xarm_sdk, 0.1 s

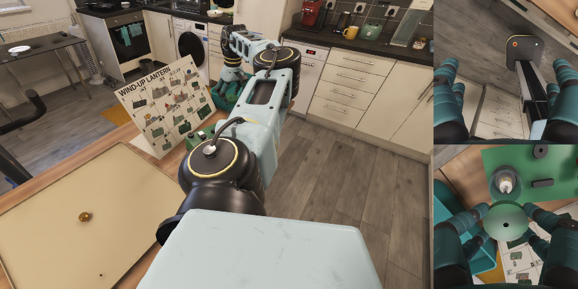R 90 -784 201, 0 0 -100, 83 55 0, 38, tips 19 -27 130, 19 28 131, -19 29 131, -19 -28 131. L 328 227 344, 0 0 -100, 0 -100 0, 112, tips 19 66 131, 19 -66 131, -19 -66 131, -19 66 131. Base. Head -83 44. Camera 61 -83 622, 9 -71 -69, -99 -12 0
right.set_servo_cartesian([90.2, -784.5, 200.7, -179.9, 0.0, 123.4])
right.set_gripper_position(292)
right.move_thumb(19.2, -26.7, 130.5)
right.move_index(18.6, 27.9, 130.7)
right.move_middle(-18.6, 28.5, 130.9)
right.move_ring(-18.6, -28.1, 130.8)
left.set_servo_cartesian([328.4, 226.6, 344.4, -180.0, 0.0, 0.1])
left.set_gripper_position(850)
left.move_thumb(18.6, 66.1, 131.0)
left.move_index(18.6, -66.1, 131.0)
left.move_middle(-18.6, -66.1, 131.0)
left.move_ring(-18.6, 66.1, 131.0)
base.move(0.0, 0.0, 0.0)
head.move(-83.1, 43.9)

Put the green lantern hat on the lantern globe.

right.set_servo_cartesian([85.1, -777.4, 199.7, -179.8, 0.0, 123.3])
right.set_gripper_position(178)
right.move_thumb(19.0, -16.8, 127.9)
right.move_index(18.6, 11.1, 126.5)
right.move_middle(-18.6, 12.6, 126.3)
right.move_ring(-18.6, -12.2, 126.5)
left.set_servo_cartesian([328.6, 226.2, 344.4, -180.0, 0.0, 0.1])
head.move(-82.9, 43.9)
